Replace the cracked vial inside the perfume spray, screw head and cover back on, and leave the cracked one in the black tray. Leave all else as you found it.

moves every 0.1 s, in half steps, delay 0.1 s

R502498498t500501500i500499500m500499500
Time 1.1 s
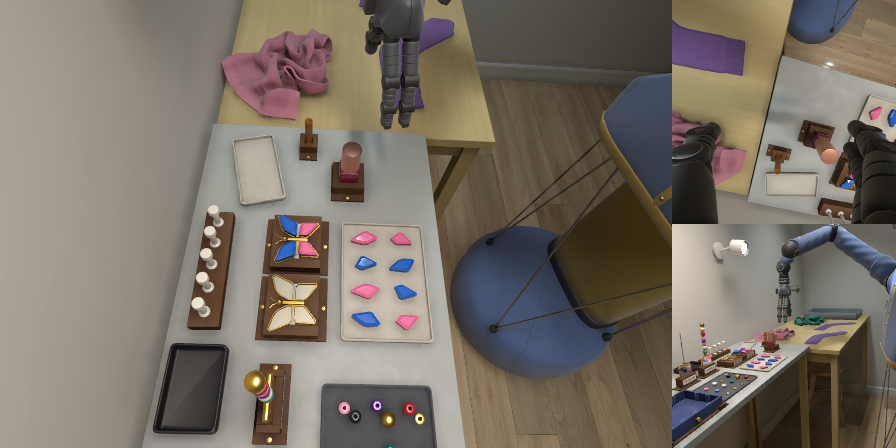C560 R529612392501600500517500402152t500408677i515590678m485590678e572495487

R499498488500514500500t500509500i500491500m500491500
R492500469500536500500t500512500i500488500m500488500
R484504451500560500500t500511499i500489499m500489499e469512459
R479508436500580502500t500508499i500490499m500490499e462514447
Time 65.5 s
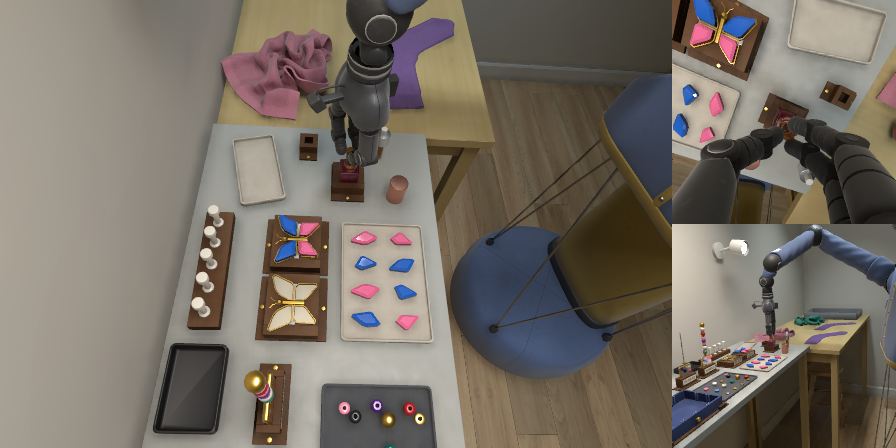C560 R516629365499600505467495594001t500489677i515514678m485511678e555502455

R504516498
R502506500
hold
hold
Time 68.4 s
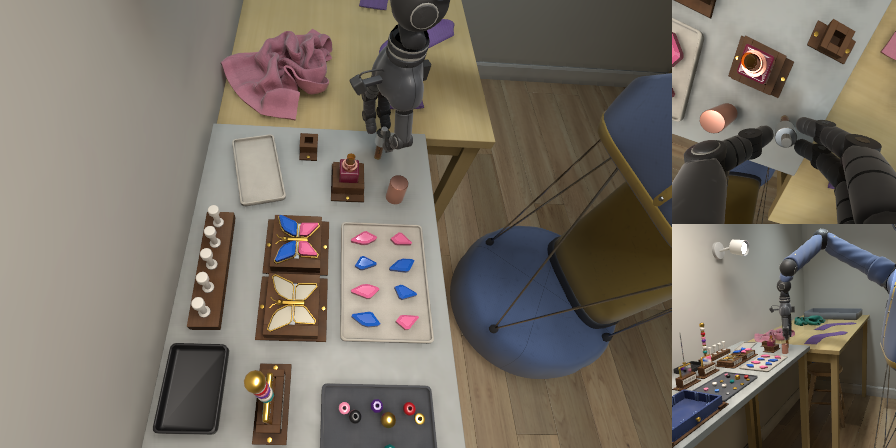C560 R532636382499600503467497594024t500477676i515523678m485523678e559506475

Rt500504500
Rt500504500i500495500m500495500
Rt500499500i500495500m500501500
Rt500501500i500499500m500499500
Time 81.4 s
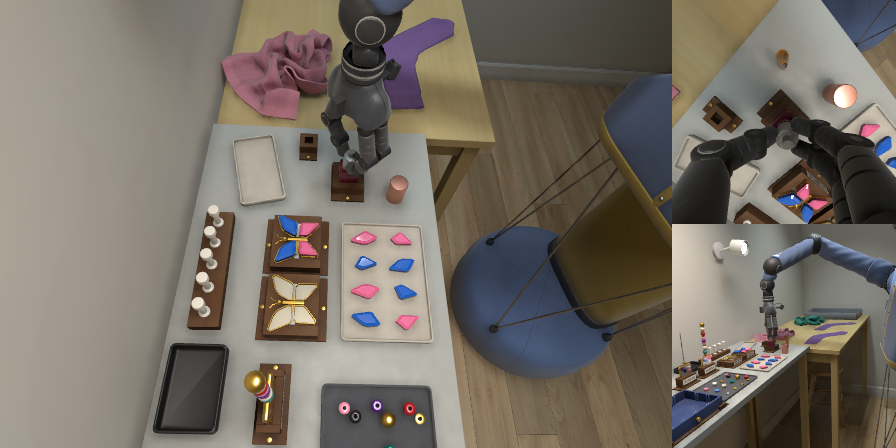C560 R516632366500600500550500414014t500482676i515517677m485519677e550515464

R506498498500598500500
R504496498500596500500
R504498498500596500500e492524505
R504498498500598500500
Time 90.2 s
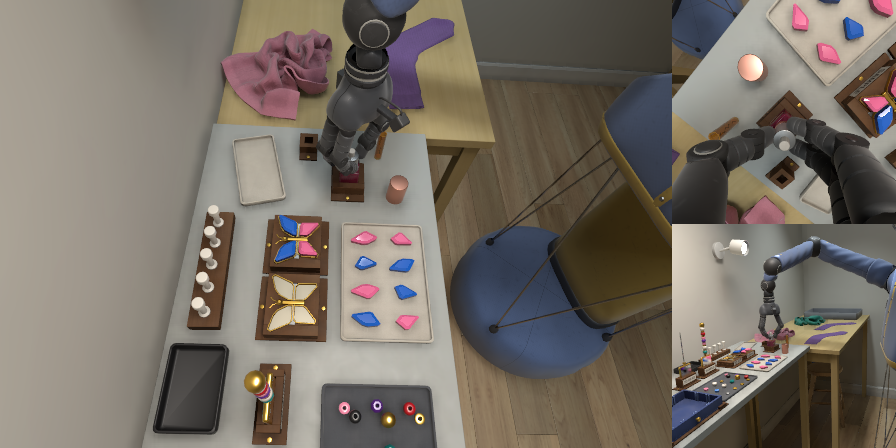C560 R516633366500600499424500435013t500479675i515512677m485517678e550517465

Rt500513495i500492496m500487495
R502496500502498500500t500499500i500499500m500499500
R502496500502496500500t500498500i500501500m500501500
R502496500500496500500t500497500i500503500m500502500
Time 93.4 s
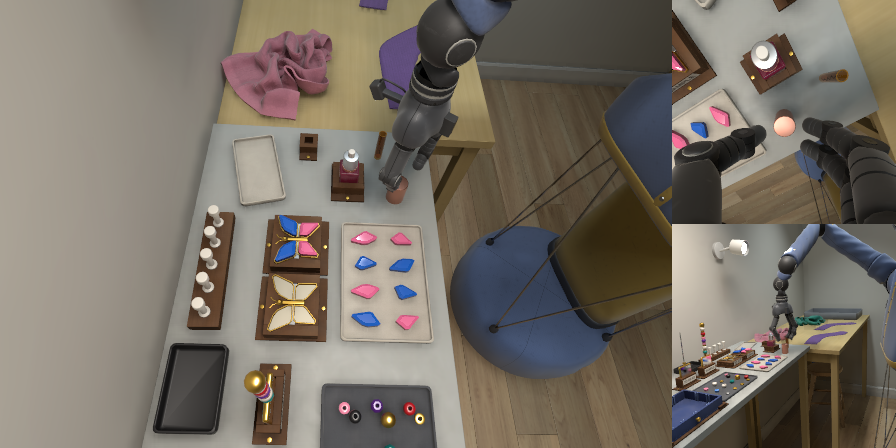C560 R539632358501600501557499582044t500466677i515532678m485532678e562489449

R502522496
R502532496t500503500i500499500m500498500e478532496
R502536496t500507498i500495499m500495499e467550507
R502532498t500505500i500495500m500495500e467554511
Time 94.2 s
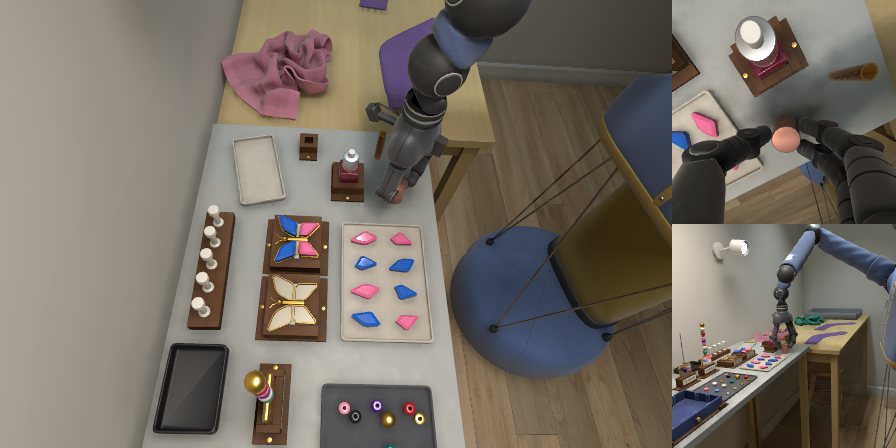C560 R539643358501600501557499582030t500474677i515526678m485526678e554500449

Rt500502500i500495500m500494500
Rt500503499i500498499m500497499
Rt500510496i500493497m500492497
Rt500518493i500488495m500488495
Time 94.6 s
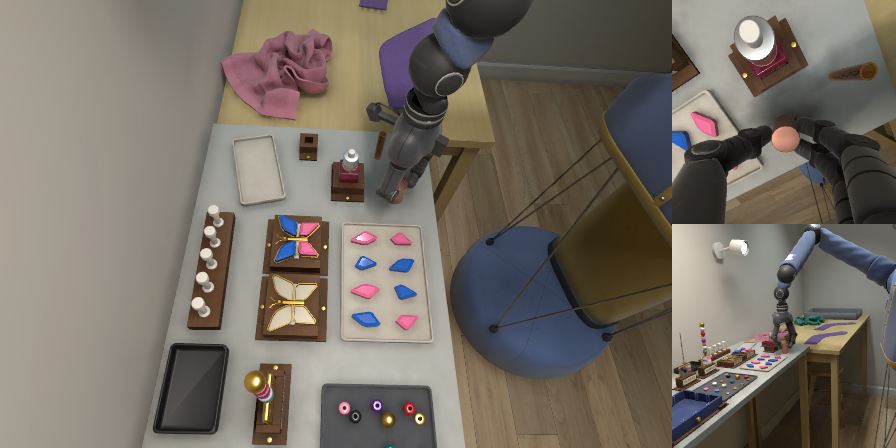C560 R539643358501600501557499582026t500475677i515524678m485523678e554500449

R502488498500492500500t500520492i500486495m500486495
R502468498500478500500
R504442498500458500500m500486495
R504418498502440500500i500486495e540442503
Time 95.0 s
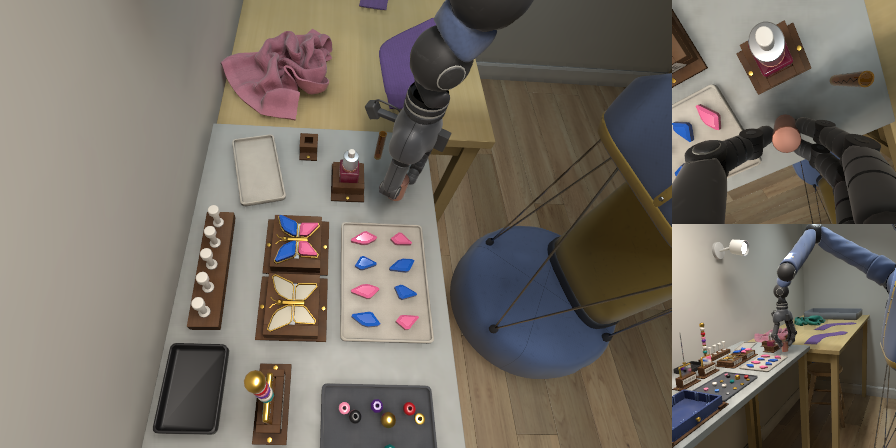C560 R539637358501600501543499590024t500477676i515523677m485522678e557496450

R504404498502428500500e550432502
R502398498502420500500e554432506
R490416503500418498500e546446506
R469448510500416498500e530464500
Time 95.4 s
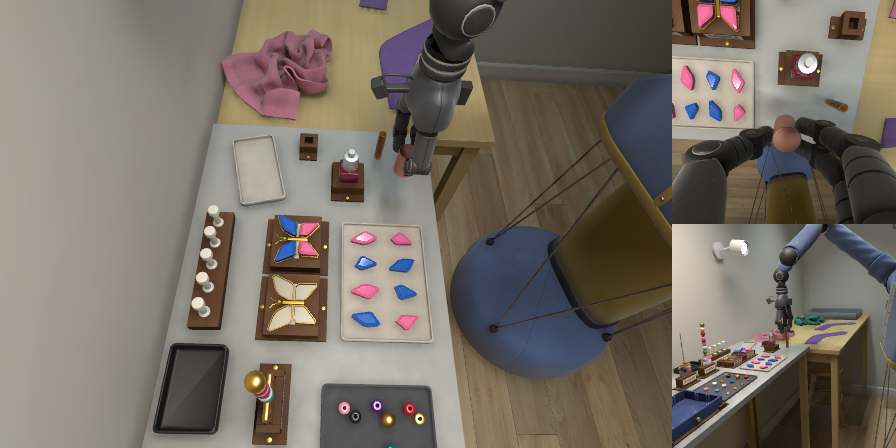C560 R539619358499600501495499600024t500477676i515523677m485522678e566484451

R455476512500416500500e525470490
R449490516500414500500e522472482
R446494518502414500500e515480483
R444496520502414500500e507488485
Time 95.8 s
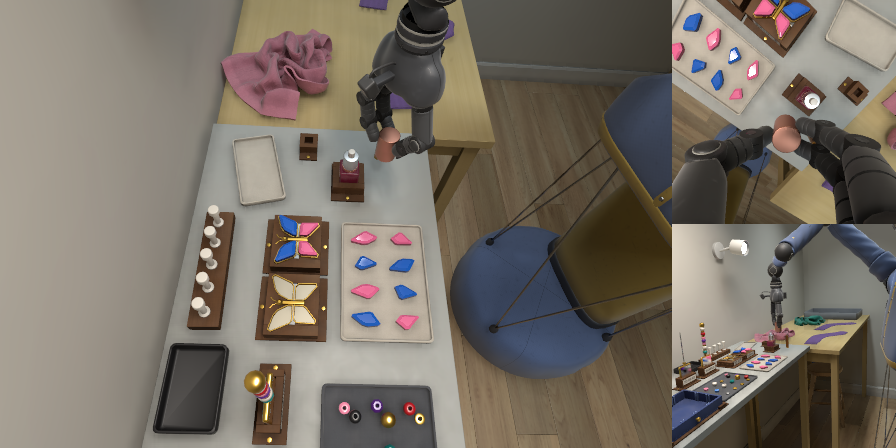C560 R529615362500600501438499578024t500477676i515523677m485522678e573476449

R444498520500416500500e503494486
R455504514500432502500e492508499
R471514510500454502500e477528512
R486512505500476502500e477528512
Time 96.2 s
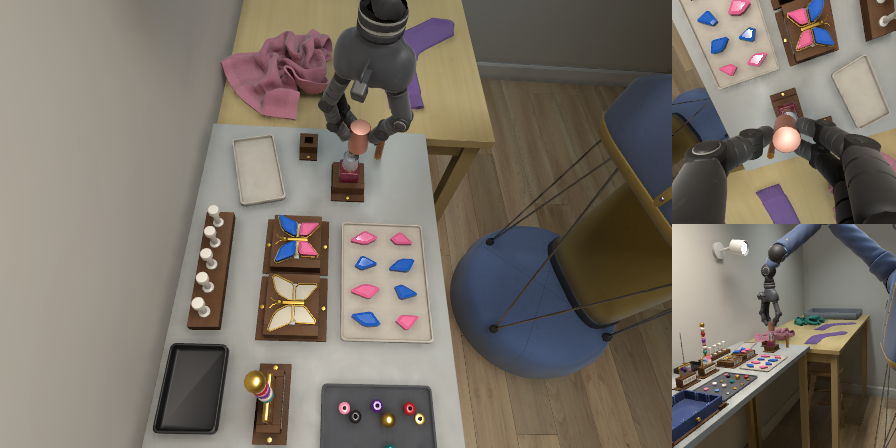C560 R517616365499600500405499532023t500477676i515523677m485522678e572477448

Re487514507
hold
hold
hold
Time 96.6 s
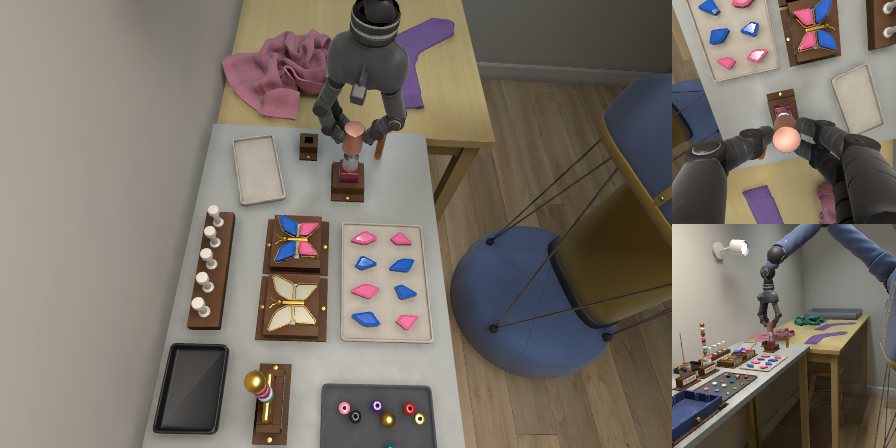C560 R517617366499600500404499528023t500477676i515523677m485522678e571478449

hold
R502510498500492500500e486516503
R504520498500486500500e477528508
R504530498500490500500e469542514
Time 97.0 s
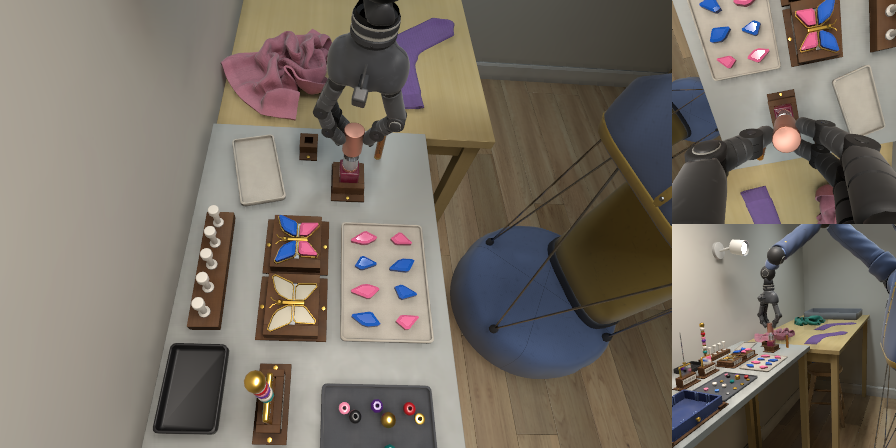C560 R517619366499600500403499524023t500477676i515523677m485522678e569480450

R502534498500496500500e469540508
R502536500
R502530498
R504522498
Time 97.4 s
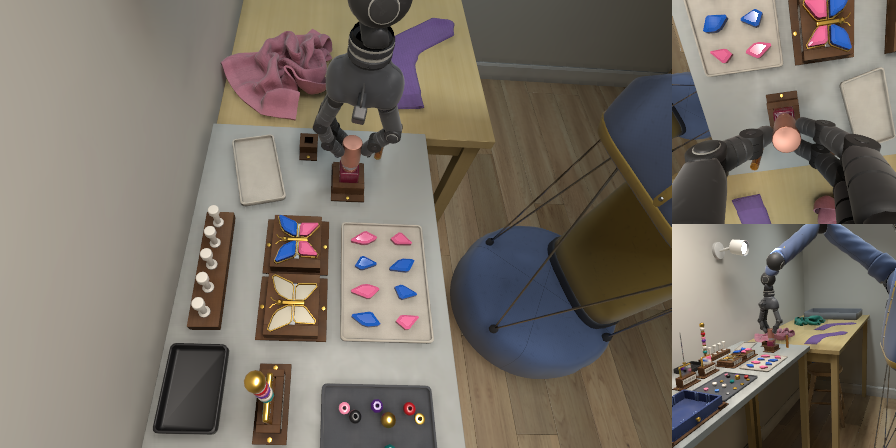C560 R517627366499600500402499522023t500477676i515523677m485522678e564486450

R502514498
hold
hold
hold
R502500498500526500500t500521491i500483494m500484494
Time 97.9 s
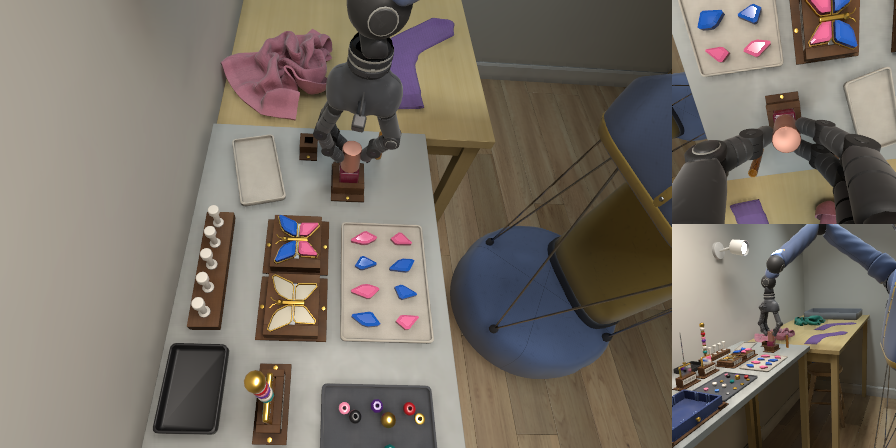C560 R517629366499600500402499522023t500477676i515523677m485522677e564487450

R502500498500556500500t500526489i500480493m500480493e472546526
R502500496500580500500t500527488i500479493m500479492
R500500498500592500500
R500500496500598500500
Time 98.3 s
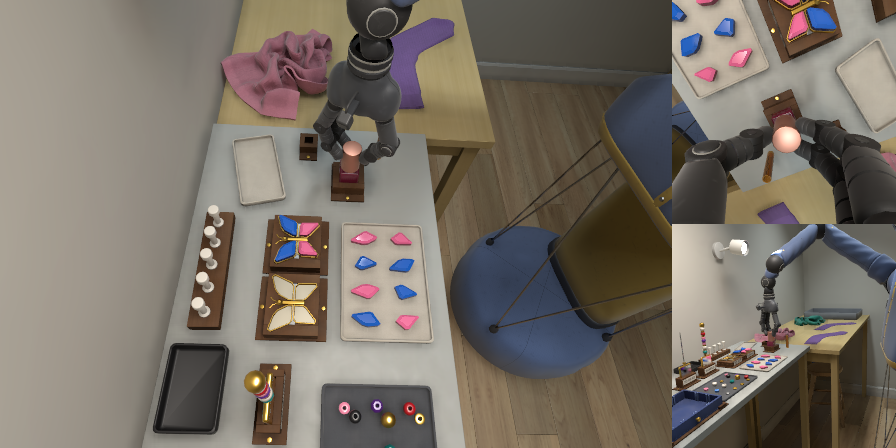C560 R517629366499600500421499561023t500477676i515523677m485522677e559495455

R500500496500600500500
R500500498500602500500
R498500498500602500500e483532509
R498500498500602500500
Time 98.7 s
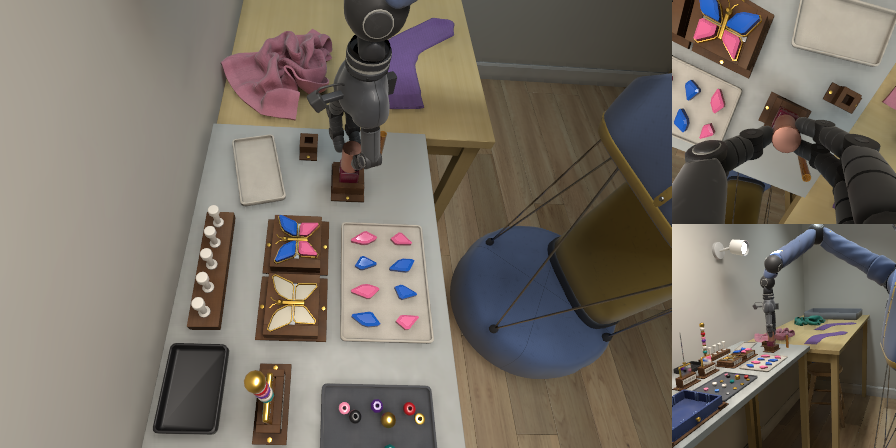C560 R516629365500600501481499598023t500477676i515523677m485522677e556501458

R500500500500600500500
R500500500500600500500e485530511
R500500500500596500500e492520505
R500500500500594500500e496510502
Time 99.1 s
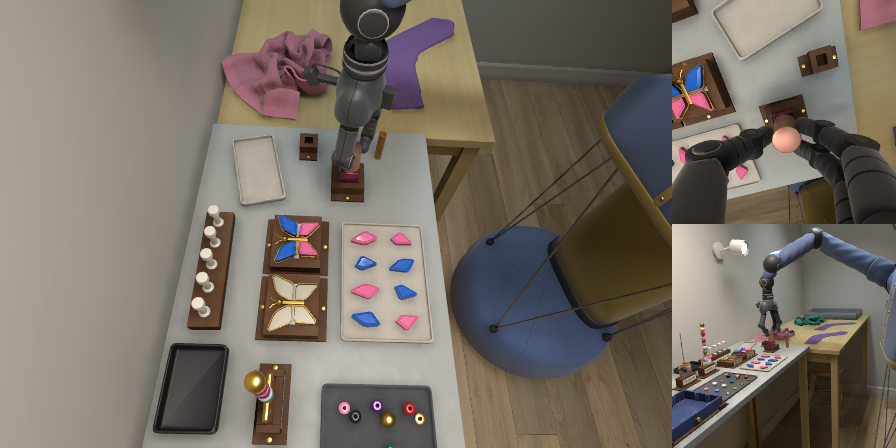C560 R516629365501600501551499586023t500477676i515523678m485522677e554506460

R500500500500596500500
R502500502500598502500
R502500502500600502500e489530513
R502500502500600500500
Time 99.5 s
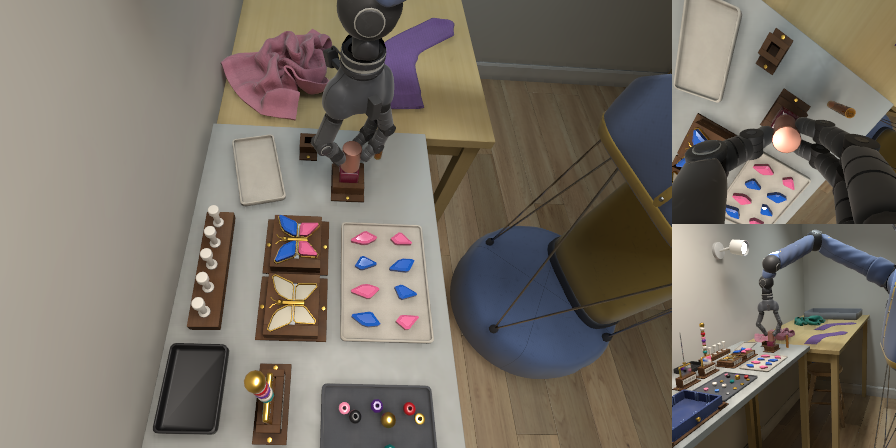C560 R515629366501600500591499541023t500477676i515523678m485522677e553509461

R502500500500600500500
R502500500500600500500e489528509
R504500500500600500500
R504500500500600500500e493522511
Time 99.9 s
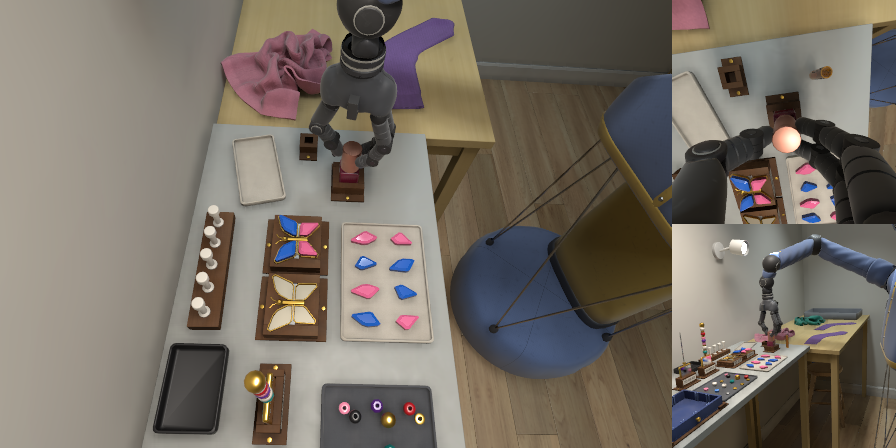C560 R515629366501600499595499469023t500477676i515523678m485522677e551514464

R504500500500600500500
R504500500500600500500
R506500500500600502500e491528509
R506500498500600500500
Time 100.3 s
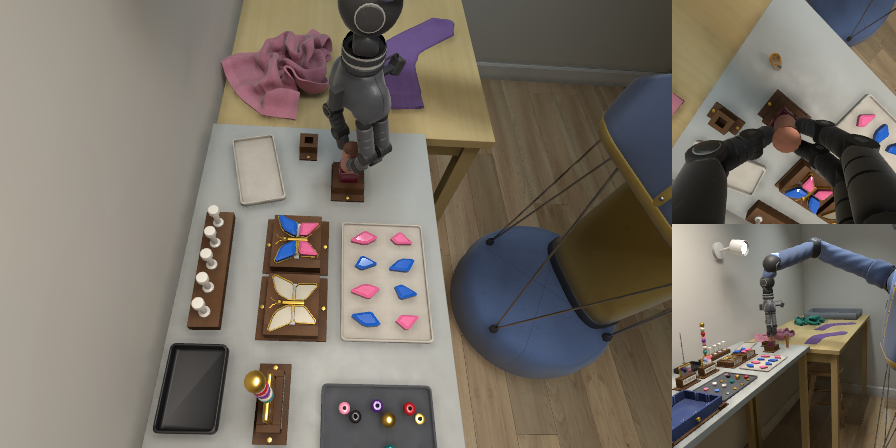C560 R516629367501600499542498409023t500477676i515523678m485522677e549520467

R506500498500600500500e494520505
R504500498500596500500
R506500496500594500500
R506500496500594500500e498504498
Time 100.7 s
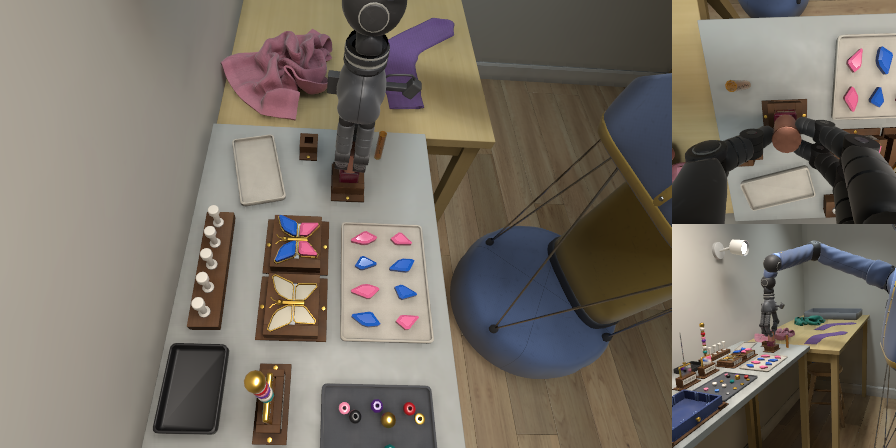C560 R516629367500600498472498404023t500477676i515523678m485522677e548524469

R504500496500596500500
R506500495500596500500e496504494
R504500496500584500500e507476489
R504500496502568500500t500520492i500484495m500484495e516446481
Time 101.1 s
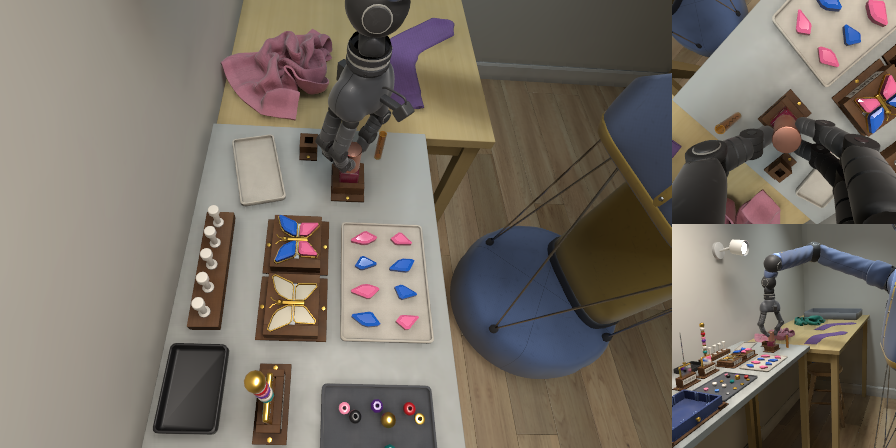C560 R517629367499600499421499438023t500477676i515523678m485522677e548523468

R504500496500538500500t500507498i500494499m500495499e517448483
Rt500499500i500501500m500501500
R502500500500496500500t500498500i500502500m500502500e509480493
R502500500500486500500t500497500i500503500m500503500e509478491
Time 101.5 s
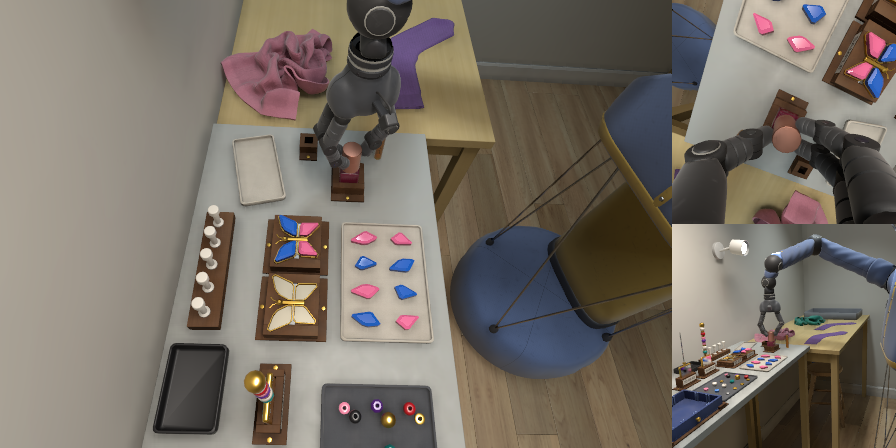C560 R517629366499600499406499466026t500476676i515524678m485524678e552513465

R502498498500462500500t500496500i500504500m500504500
R502496498500436500500t500494500i500505500m500506500
R502498500502418500500
R500496502502408500500
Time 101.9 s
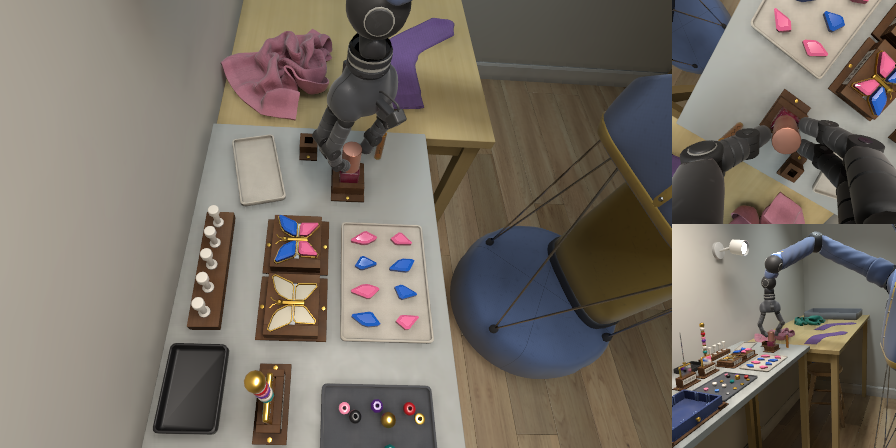C560 R517630366499600499423499436036t500470676i515529678m485529678e553509463

R500496500500404500500
R500496500500404500500
R500496500500404500500e507482491
R498496498502402500500
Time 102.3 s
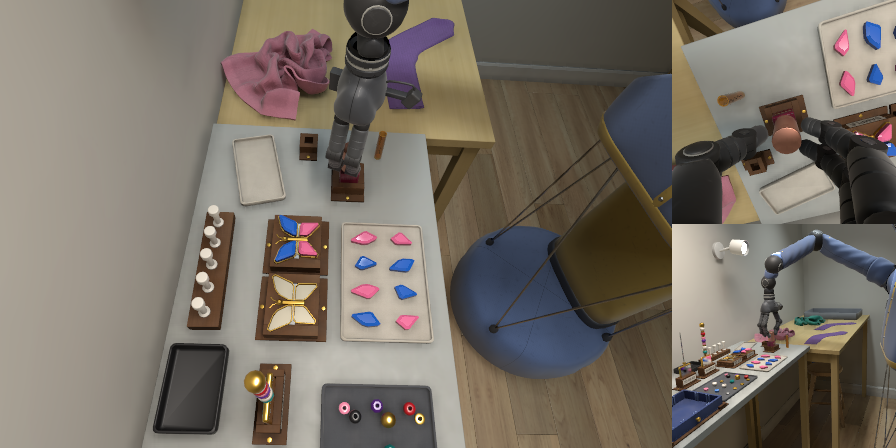C560 R516630367500600499473499404040t500468676i515531678m485530678e554507463

R500496496502402500500e507478483
R500498496502402500500
R500498498500400500500e509476485
R500496498500398500500
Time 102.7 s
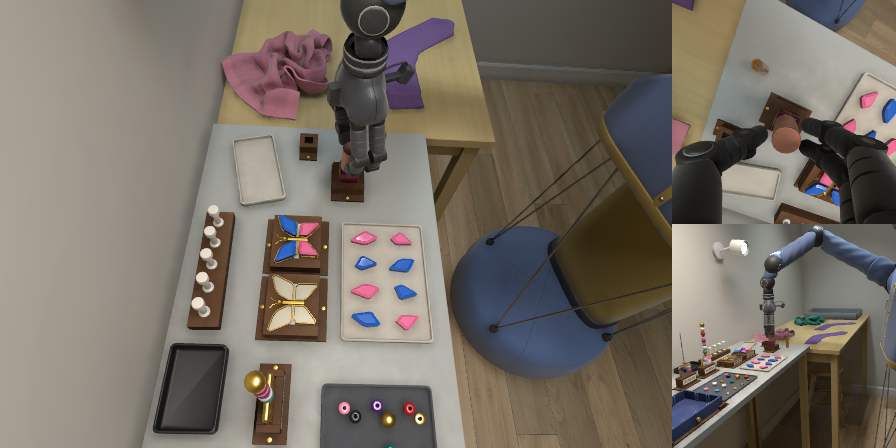C560 R516630366500600500543499410040t500468676i515531678m485531678e556502460

R500494498500398500500
R502498496502398500500e510476479
R502498496500398500500
R502496496500398500500e514474477
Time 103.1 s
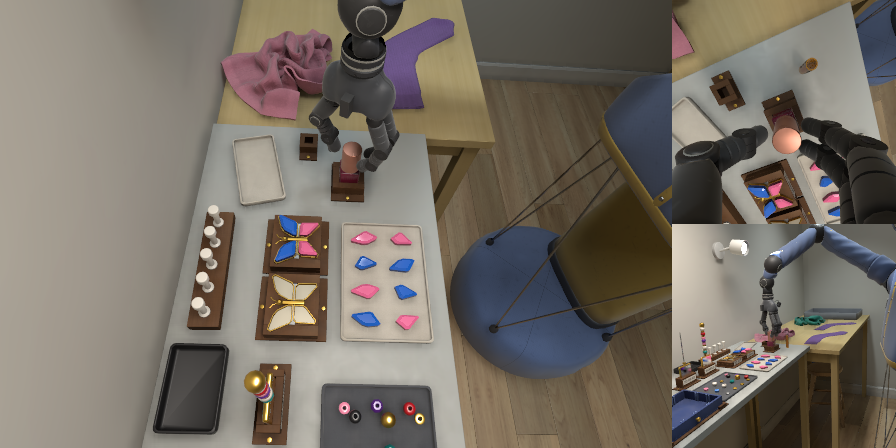C560 R515630366501600500596499473040t500468676i515531678m485531678e559495455

R502496496500400500500t500502500i500498500m500498500
R502496496500400502500t500504499i500496499m500496499e514472475
R502498496500398500500t500501500i500498500m500498500
R502496496500398500500t500505499i500496499m500496499
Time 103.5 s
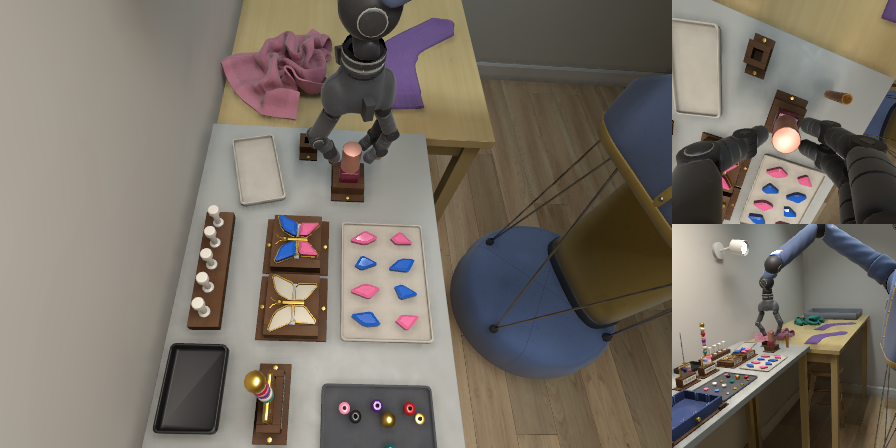C560 R515629366501600500593499536037t500470676i515529678m485529678e562490451

R504496498500400500500t500499501i500500501m500501501e514476477
R504498498500400500500
R504496496500398500500
R504496498500398500500i500501500e516476473
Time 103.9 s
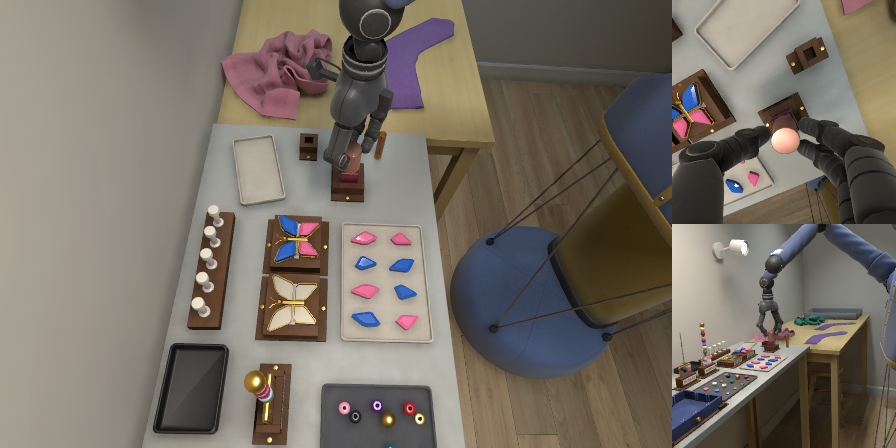C560 R516629365501600500535499594035t500471676i515528678m485528678e566483444

R504496500500400500500t500501500i500498500m500499500
R504496498500414500500t500505500i500494500m500494500e507492491
R504498498500434500500e489518517
R504498500500460500500t500505500i500494500m500494500e482524525
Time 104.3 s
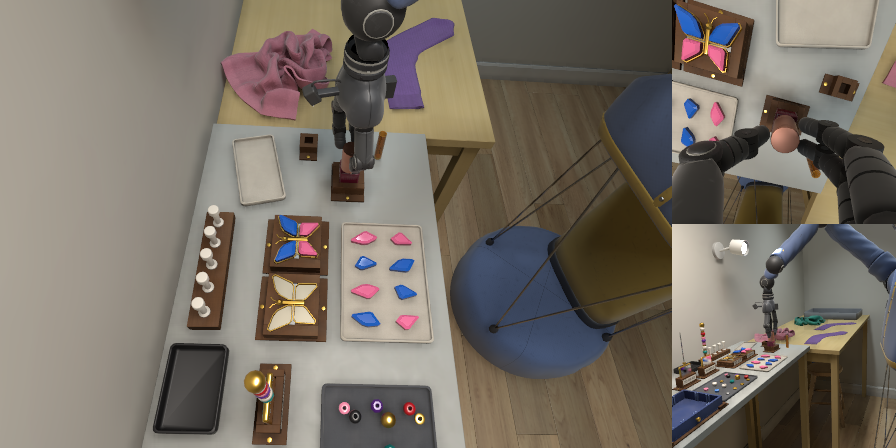C560 R516629365500600500475500597033t500472676i515526678m485527678e569479441

R502498500500482500500t500500501i500499500m500494500
Rt500507498i500494498m500495498
Rt500518493i500486495m500488495
Rt500522491i500484494m500486494
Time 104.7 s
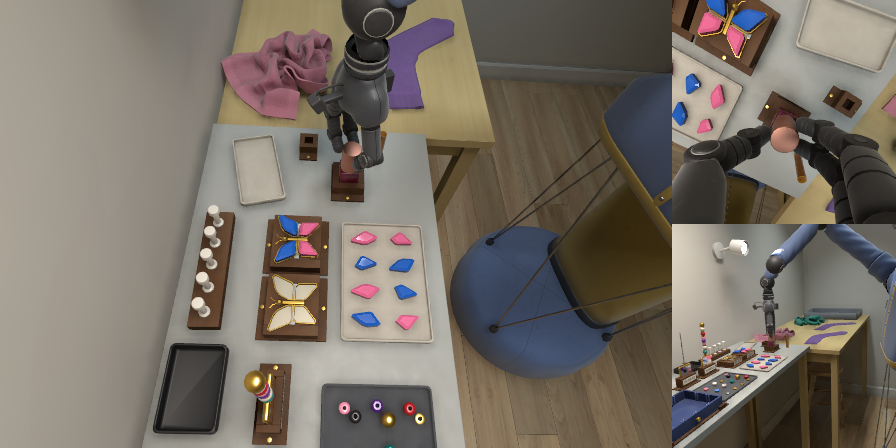C560 R516629365500600500457500590026t500474677i515523678m485522678e567481444

Rt500520492
R502496498500506500500t500520492i500483494m500485495e491512509
R502496498500520500500e477534530
R502498498500540500500e466554543
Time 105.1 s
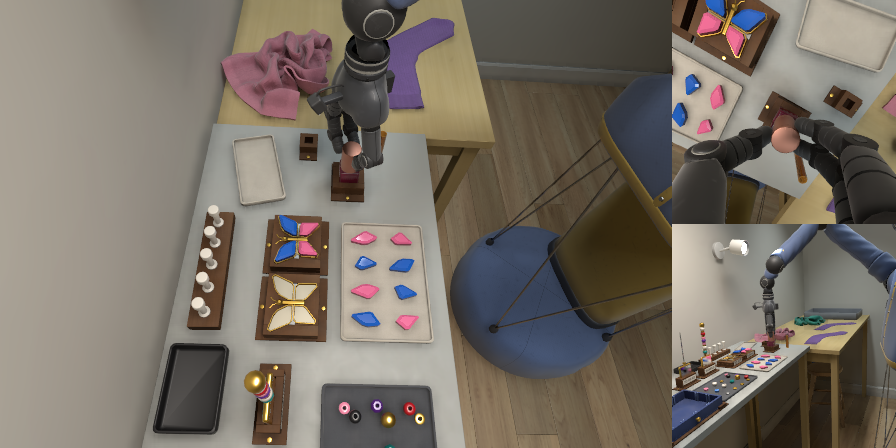C560 R516629365500600500459500591023t500476676i515522678m485521678e567482444

R500498498500568500500
R500498496500590502500t500523490i500481493m500483494
R500496496500600502500t500526489i500479492m500481493
R500496498500602500500t500528487i500477491m500479492
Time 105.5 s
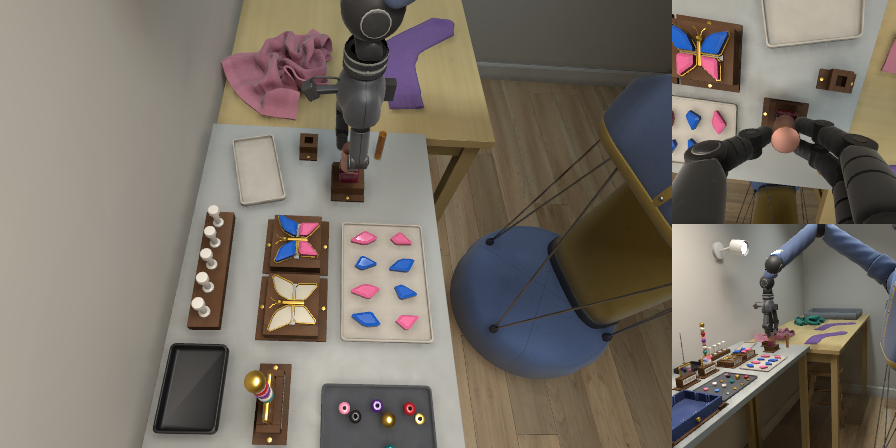C560 R516629365500600500503500600023t500476676i515522678m485521678e561491452

R500498500498604500500e482532519
R500498500500604502500
R502498498500602502500
R502498498500602500500e485532517
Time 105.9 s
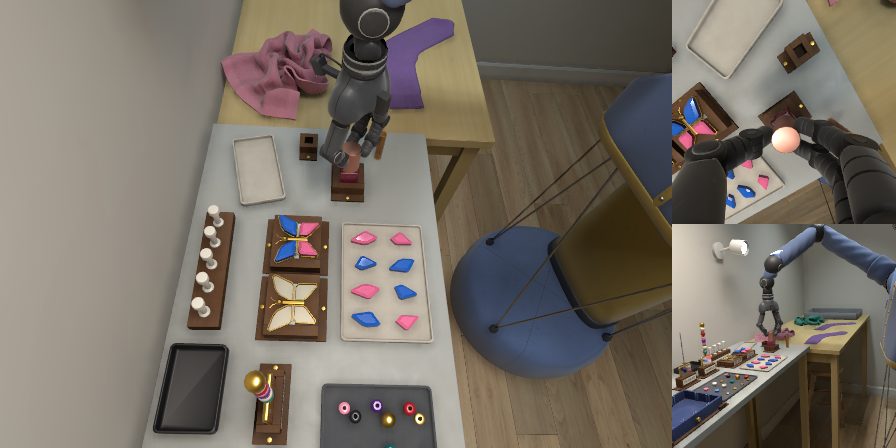C560 R516629366500600500571500570023t500476676i515522678m485521678e558497456

R500498500500602500500
R500496500500602502500
R502496502500600502500e489528517
R504498500500600502500
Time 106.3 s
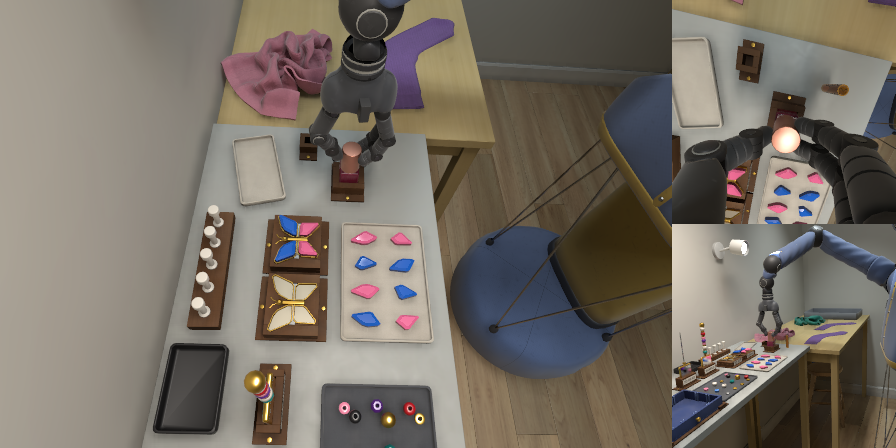C560 R515629366500600500600500503023t500477676i515522678m485521678e555504459

R502496500500598500500e489526513
R502498500500598500500
R504498500500598502500e489526511
R504498500500598502500
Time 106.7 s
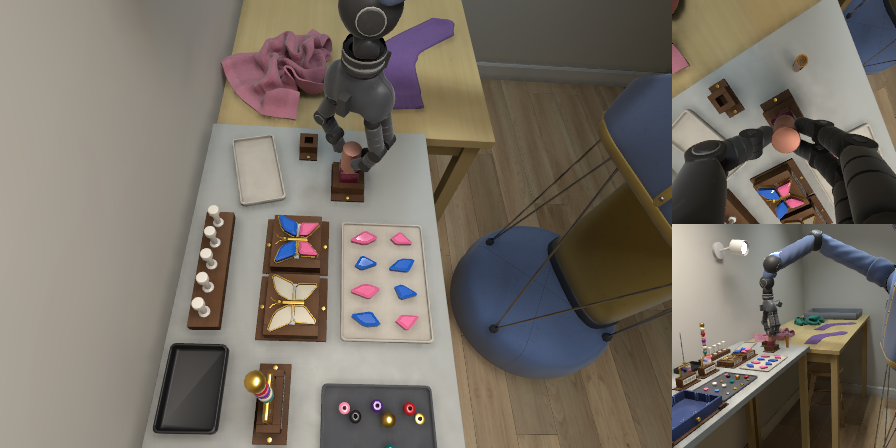C560 R516630366501600500571500429023t500477676i515522678m485521678e552510463

R504496498500598500500e491524509
R504498500500598500500
R504496498500598500500e492522505
R504498498500598500500
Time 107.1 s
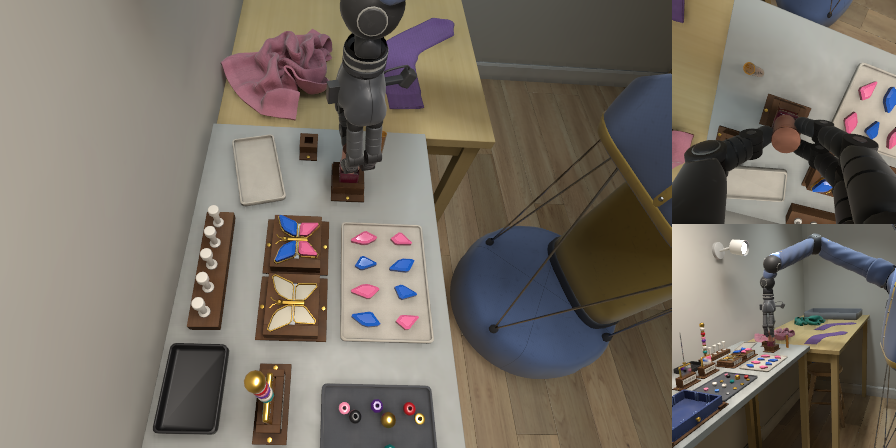C560 R516630367500600500507500400023t500476676i515522678m485521678e551514465

R506498498502598500500
R504498498502586500500e498502496
R504498496500570500500e511470487
R502498498500546502500i500481493m500476491e513466489
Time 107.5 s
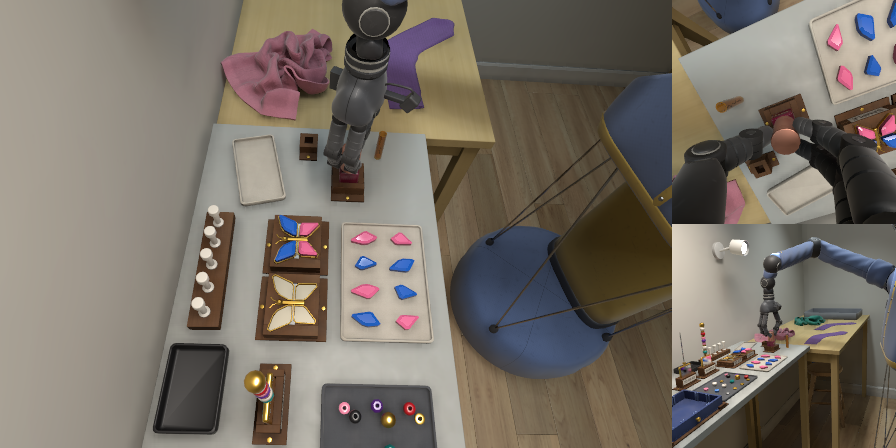C560 R516630366500600500450500413022t500476676i515519677m485523678e550516465

Rt500527488i500484494m500474490
R502498502500506500500
hold
hold
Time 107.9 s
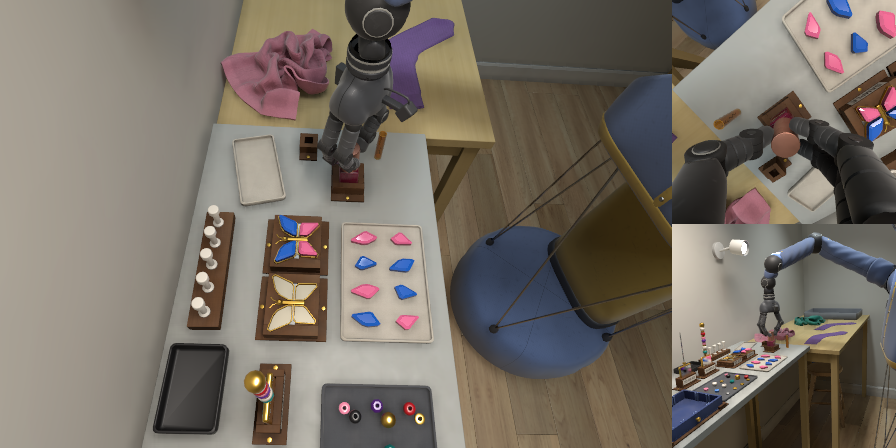C560 R517630366500600500434499425021t500477675i515516677m485525678e552512464

Rt500526489i500487495
R500498500502500500500t500513496i500494498m500487497
R500498500502498500500t500499500i500501500m500500501
R502498500502496500500t500498500i500502500m500501500
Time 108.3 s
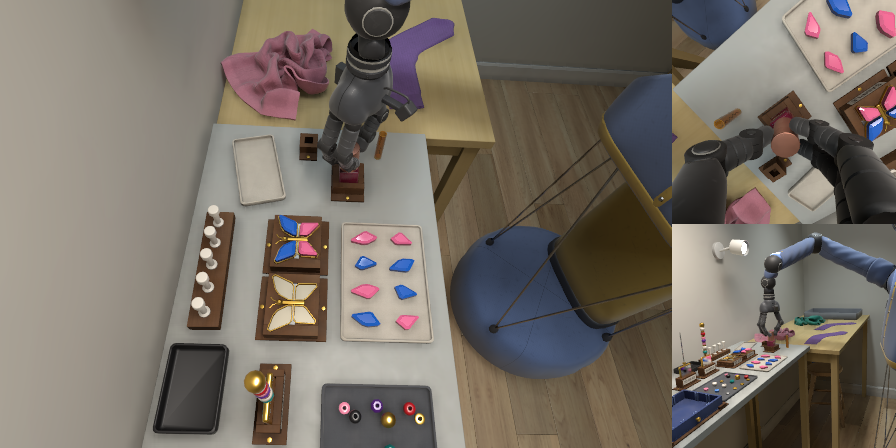C560 R517629366500600500435500424023t500476676i515516677m485526679e552511464

R502494500500494498500t500498500i500503500m500503500
R500476500500476498500t500497500i500504500m500503499
R502458502500456500500t500493500i500512500m500506499
R506454504500438502500t500491500i500514500m500504499e520464502
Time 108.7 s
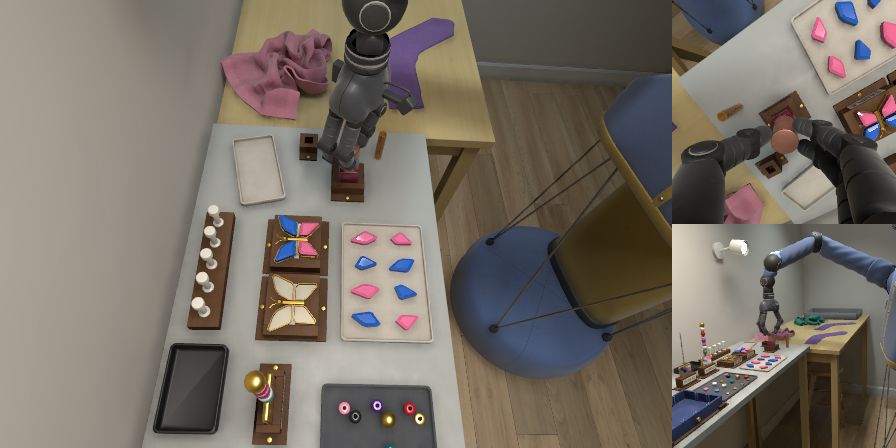C560 R516625367500600500449500414032t500471676i515522677m485529678e554509464

R509464507500424500500t500494500i500510501e520464504
R511478511500412500500t500499500i500504501e518472505
R511488513500406500500e515480511
R513494515500404500500e515484511
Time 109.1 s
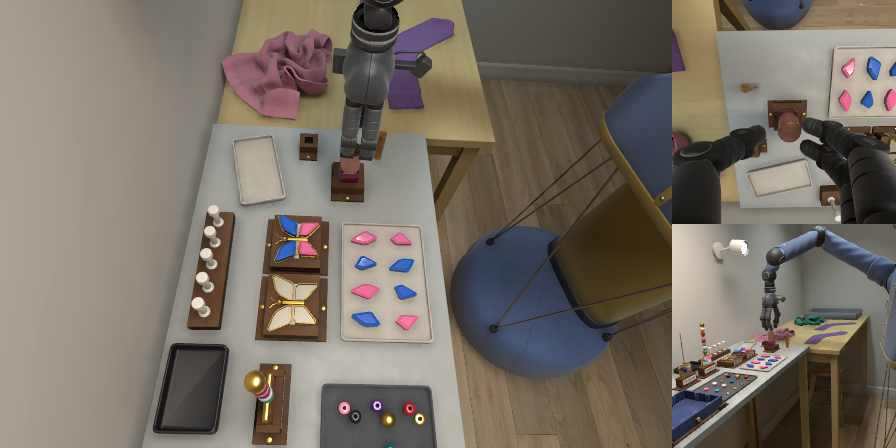C560 R518621368500600499499499400043t500466676i515532678m485532678e557502465

R515494513500402500500e515482511
R517496513500400498500e515482509
R515496513500402498500t500502500i500498500m500498500e513482507
R513498513500402498500t500504500i500495500m500495500e514482505
